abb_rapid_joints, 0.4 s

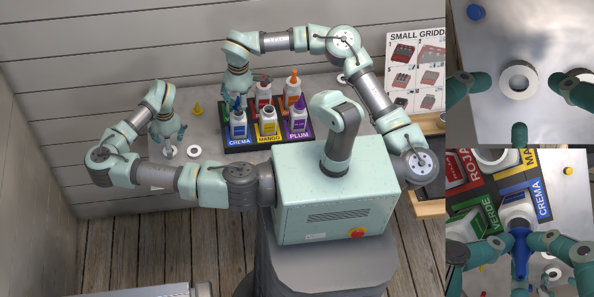R joints 112 -15 -101 72 -95 98 99, 431 178 196, -1 0 -100, -68 73 0, 15, tips 0 -14 146, 14 8 146, -14 8 146. L joints 71 73 -75 114 -131 109 -54, 404 406 57, -1 0 -100, 51 -86 0, 62, tips 0 39 146, 34 -19 147, -34 -20 147. Torso joints 394. Base. Camera -661 318 1497, 58 -5 -81, -11 -99 -2
T_ROB_R: MoveAbsJ [111.8,-14.6,-101.1,71.7,-94.5,98.3,99.5], vmax, fine, tool0;
T_ROB_R: g_MoveTo 14.7;
T_ROB_R: Set_thumb [0.0,-14.2,146.0];
T_ROB_R: Set_index [13.7,7.9,145.7];
T_ROB_R: Set_middle [-13.9,8.1,146.0];
T_ROB_L: MoveAbsJ [71.4,73.2,-75.4,113.9,-131.1,108.6,-54.2], vmax, fine, tool0;
T_ROB_L: g_MoveTo 61.9;
T_ROB_L: Set_thumb [0.0,38.9,146.4];
T_ROB_L: Set_index [33.7,-19.2,146.5];
T_ROB_L: Set_middle [-33.9,-19.8,146.6];
Set_torso [394.4];
Set_base [0.0,0.0,0.0];

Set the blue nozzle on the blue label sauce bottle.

T_ROB_R: MoveAbsJ [111.3,-14.7,-101.2,71.9,-94.9,97.8,100.0], vmax, fine, tool0;
T_ROB_R: g_MoveTo 0.1;
T_ROB_R: Set_thumb [0.0,-0.6,139.0];
T_ROB_R: Set_index [-3.4,-2.1,135.6];
T_ROB_R: Set_middle [4.1,-2.9,134.9];
T_ROB_L: g_MoveTo 62.1;
T_ROB_L: Set_thumb [0.0,38.3,146.6];
T_ROB_L: Set_index [33.2,-19.3,146.6];
T_ROB_L: Set_middle [-33.3,-19.4,146.7];
Set_base [0.1,0.1,0.0];
